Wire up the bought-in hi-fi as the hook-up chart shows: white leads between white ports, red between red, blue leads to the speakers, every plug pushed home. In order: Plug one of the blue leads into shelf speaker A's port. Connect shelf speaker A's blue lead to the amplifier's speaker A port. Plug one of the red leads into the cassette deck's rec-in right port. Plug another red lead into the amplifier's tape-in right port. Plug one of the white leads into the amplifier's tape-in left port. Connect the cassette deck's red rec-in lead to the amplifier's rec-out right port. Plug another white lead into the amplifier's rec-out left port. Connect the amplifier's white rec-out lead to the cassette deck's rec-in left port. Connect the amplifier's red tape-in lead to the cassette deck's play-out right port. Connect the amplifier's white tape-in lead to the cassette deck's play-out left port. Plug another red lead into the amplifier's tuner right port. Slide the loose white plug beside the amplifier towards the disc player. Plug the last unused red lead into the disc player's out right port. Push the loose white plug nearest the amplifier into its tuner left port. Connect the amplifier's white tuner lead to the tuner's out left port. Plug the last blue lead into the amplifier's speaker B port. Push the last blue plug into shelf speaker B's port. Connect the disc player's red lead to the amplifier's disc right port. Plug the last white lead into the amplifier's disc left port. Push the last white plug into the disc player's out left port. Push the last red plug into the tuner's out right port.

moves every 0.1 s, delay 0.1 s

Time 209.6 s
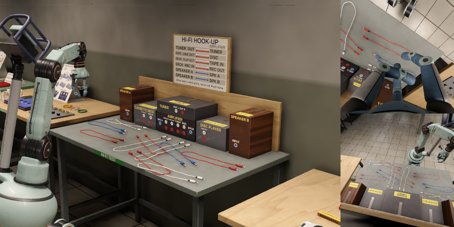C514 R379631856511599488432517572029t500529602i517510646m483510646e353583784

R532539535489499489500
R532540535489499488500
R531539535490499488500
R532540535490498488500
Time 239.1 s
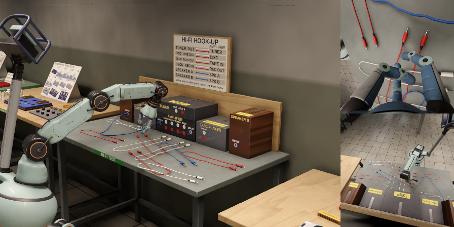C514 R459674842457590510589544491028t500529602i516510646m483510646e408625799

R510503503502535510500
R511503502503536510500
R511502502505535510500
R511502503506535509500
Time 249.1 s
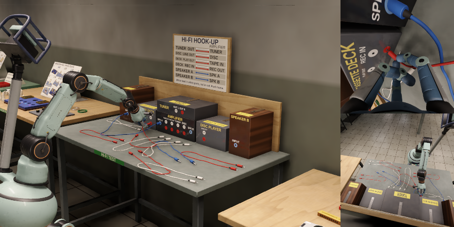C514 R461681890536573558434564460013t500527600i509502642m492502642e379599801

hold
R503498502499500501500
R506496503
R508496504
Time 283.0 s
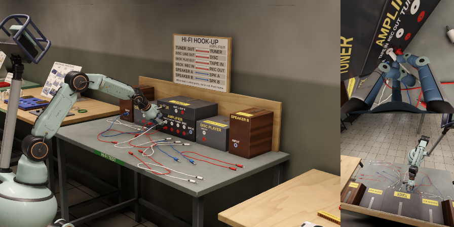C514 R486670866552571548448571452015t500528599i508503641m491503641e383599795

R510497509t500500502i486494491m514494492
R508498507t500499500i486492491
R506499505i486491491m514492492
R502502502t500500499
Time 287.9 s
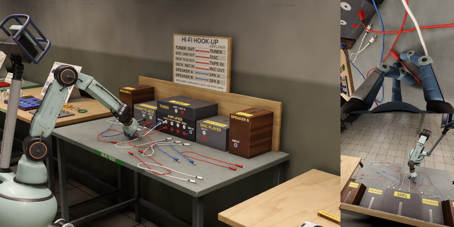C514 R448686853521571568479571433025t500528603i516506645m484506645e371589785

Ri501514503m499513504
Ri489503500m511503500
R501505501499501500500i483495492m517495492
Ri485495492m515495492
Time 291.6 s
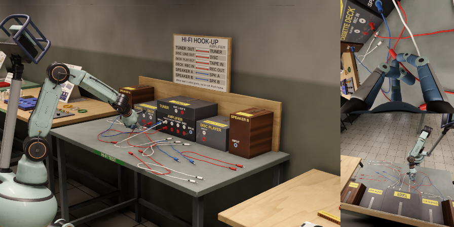C514 R455671847530571564471571436013t500528602i510501643m493499641e364586782

R552498504500523500500
R552508505500523500500
R549516506500520499500
R542518510500514499500
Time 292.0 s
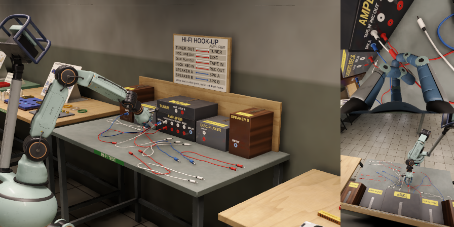C514 R478673848547571552452570448013t500528602i509501642m493499641e375591787

R533516513500508499500
R522512512500504499500
R514508510
R507504506
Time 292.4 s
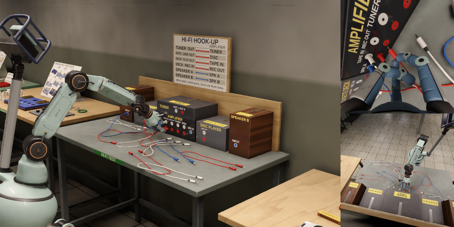C514 R489678853552571548448570451013t500528602i509501642m494499641e384598791

hold
hold
hold
R501500501499500501500
R502501501498501502500
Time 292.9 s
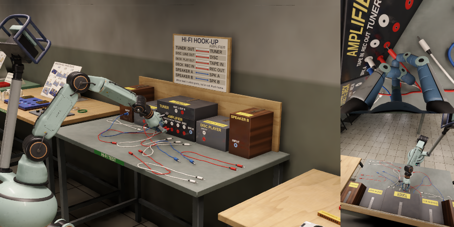C514 R489679853552571548448570451013t500528602i509501642m494499641e384598792

R503502502498501503500
R503502502498500503500
R502503502
R501503503
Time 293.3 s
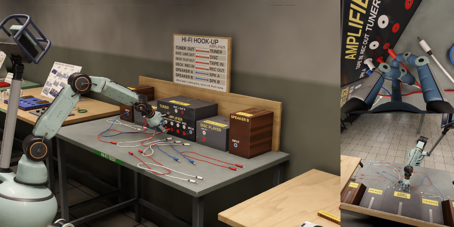C514 R490680854549574545445567450013t500528602i509501642m494499641e386600793

R500503504
R500503504
R501503503
R501502503
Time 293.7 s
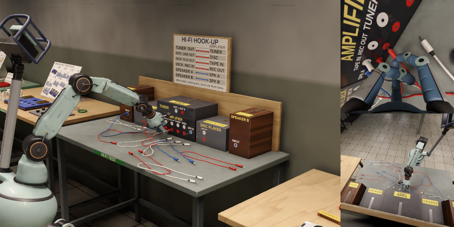C514 R490681855549574545445567450013t500528602i509501642m494499641e387601793

R503499501
R505495499
R504496498
hold
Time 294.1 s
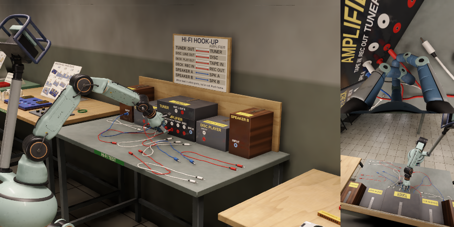C514 R492680855549574546445567449013t500528602i509501643m494500642e388601793

hold
hold
R503498501499501500500
R505496502
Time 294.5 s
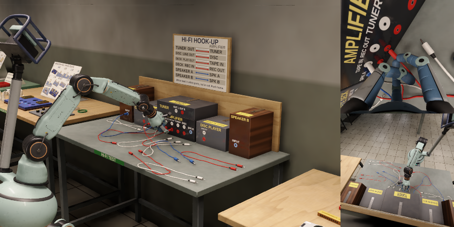C514 R492680855549575545445567449013t500528602i509501642m494500642e388601794

R506495504
R508496506500500500500
R508497507t500500498
R509497508t500500497m513494491
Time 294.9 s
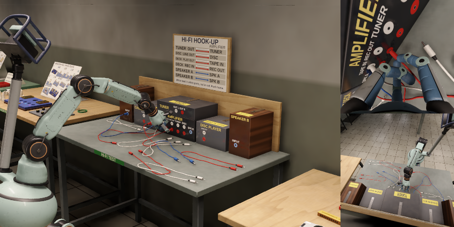C514 R494678856548575544445566449014t500528602i509504643m494504642e389603794

R509498508i488493492m513491491
R509498508i487493492m513492491
Rt500500501
hold
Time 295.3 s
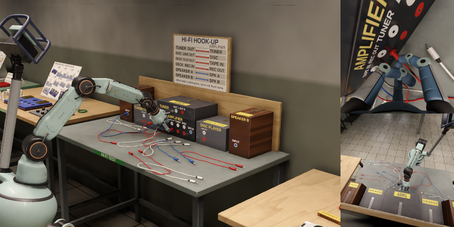C514 R495677858548576544444565449018t500528599i508509643m493509643e390604795

R502502502
R499505499
R496505496
R495504495
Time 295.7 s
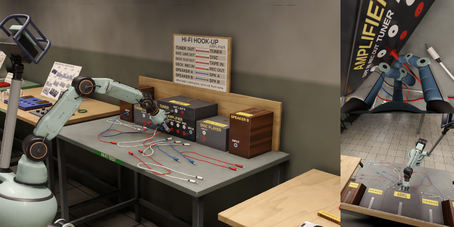C514 R494678857548575544445566449014t500528600i508504643m493504643e389603794

Rt500500499i488498493m514497492
R498500498m513500493
R498500498i488501494
hold
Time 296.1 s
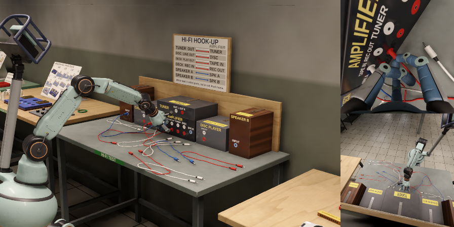C514 R494679856549575545445566449012t500528600i508500642m493500642e389602794

Rt500500501
Ri507504501m493504502
Ri507504499m493504499
Rt500500501
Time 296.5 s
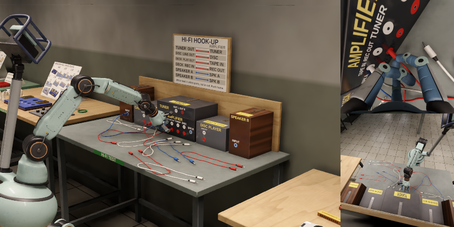C514 R493679856549575545445566449014t500528600i509502642m492502642e389602794

Rt500500502i509505501m491505501
Ri506505504m493506505
Rt500500498i502504504m496505504
Ri499502503m499503503
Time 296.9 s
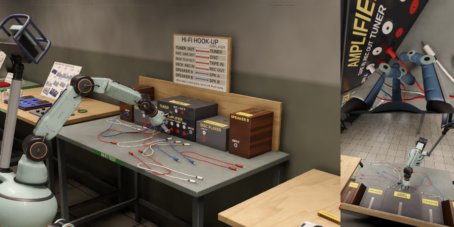C514 R493679856549575545445566449028t500528602i518507643m483507644e389602794

Ri498501502m501501502
hold
Rt500500501
hold
Rt500500502
Rt500500502
R500499500
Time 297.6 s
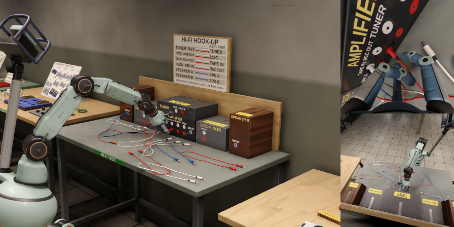C514 R493679856549575545445566449028t500528601i517509646m483509647e389602794

R497495497
R492490494500499500500
R485483488499493501500
R481480484498486502500
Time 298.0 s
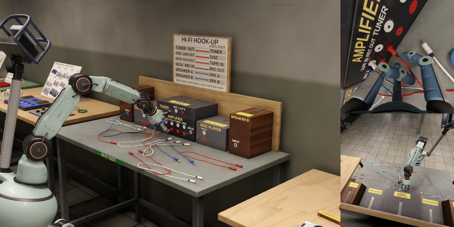C514 R490675853547575546447566446028t500528602i517509646m483509647e385599792

R481485487497477503500
R484493493495468503500
R486499496495464503500
R487500497495464503500
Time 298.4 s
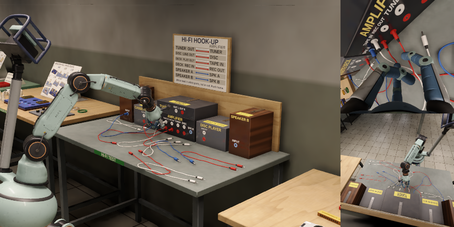C514 R481671850522580556473560425028t500528602i517509646m483509647e388599788

R487500497494464502500
R486500497494463501500
R486500497494464500500
R486500497494464499500
